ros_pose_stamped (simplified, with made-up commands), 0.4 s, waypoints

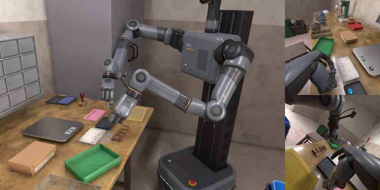R 594 -85 79, 14 23 -96, 47 84 27, 47, tips 17 3 123, 27 89 125, 6 43 75, -13 40 67. L 649 83 82, 22 -50 -84, -64 -73 26, 1, tips 17 -33 107, 25 -56 109, 6 -45 64, -13 -42 57. Camera 971 878 531, -47 -80 -36, -87 49 4
right_pose: {position: {x: 0.5939, y: -0.0847, z: 0.0789}, orientation: {x: 0.248, y: 0.959, z: 0.129, w: 0.038}}
right_gripper: {position: 0.0466}
right_thumb: {thumb_x: 0.0171, thumb_y: 0.0030, thumb_z: 0.1234}
right_index: {index_x: 0.0274, index_y: 0.0887, index_z: 0.1249}
right_middle: {middle_x: 0.0056, middle_y: 0.0435, middle_z: 0.0748}
right_ring: {ring_x: -0.0131, ring_y: 0.0403, ring_z: 0.0667}
left_pose: {position: {x: 0.6495, y: 0.0826, z: 0.0816}, orientation: {x: 0.909, y: -0.306, z: 0.190, w: 0.209}}
left_gripper: {position: 0.0012}
left_thumb: {thumb_x: 0.0171, thumb_y: -0.0329, thumb_z: 0.1071}
left_index: {index_x: 0.0248, index_y: -0.0564, index_z: 0.1088}
left_middle: {middle_x: 0.0056, middle_y: -0.0450, middle_z: 0.0642}
left_ring: {ring_x: -0.0135, ring_y: -0.0421, ring_z: 0.0575}

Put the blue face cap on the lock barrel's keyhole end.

right_pose: {position: {x: 0.6317, y: -0.0292, z: 0.0766}, orientation: {x: 0.158, y: 0.987, z: 0.031, w: 0.010}}
right_gripper: {position: 0.0327}
right_thumb: {thumb_x: 0.0167, thumb_y: 0.0126, thumb_z: 0.1235}
right_index: {index_x: 0.0265, index_y: 0.0777, index_z: 0.1248}
right_middle: {middle_x: 0.0056, middle_y: 0.0440, middle_z: 0.0748}
right_ring: {ring_x: -0.0131, ring_y: 0.0399, ring_z: 0.0668}
left_pose: {position: {x: 0.6626, y: 0.0843, z: 0.1156}, orientation: {x: 0.848, y: -0.323, z: 0.265, w: 0.327}}
left_gripper: {position: 0.0000}
left_thumb: {thumb_x: 0.0181, thumb_y: -0.0368, thumb_z: 0.1059}
left_index: {index_x: 0.0248, index_y: -0.0534, index_z: 0.1072}
left_ring: {ring_x: -0.0133, ring_y: -0.0413, ring_z: 0.0582}
